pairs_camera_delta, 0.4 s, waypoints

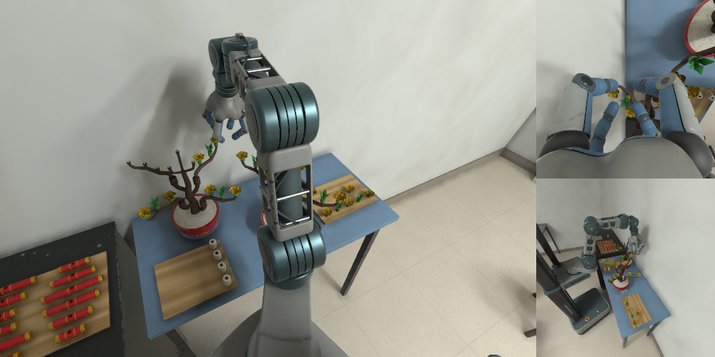R -132 -146 808, -15 52 84, -33 77 -54, 41, tips 0 -30 157, 30 0 157, 0 30 157, -30 0 157. Base. Head -45 44. Camera 791, 0 -72 -69

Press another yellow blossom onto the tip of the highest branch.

position x=+136 y=-1 z=+18 rotation rx=-5.0 ry=+12.3 rz=+21.6 grip=+1 thumb thumb_x=+0 thumb_y=+1 thumb_z=+0 index index_x=-1 index_y=+0 index_z=+0 middle middle_x=+0 middle_y=+0 middle_z=+1 ring ring_x=+0 ring_y=+0 ring_z=+0 | base forward=+0 left=+0 turn_left=+0.0
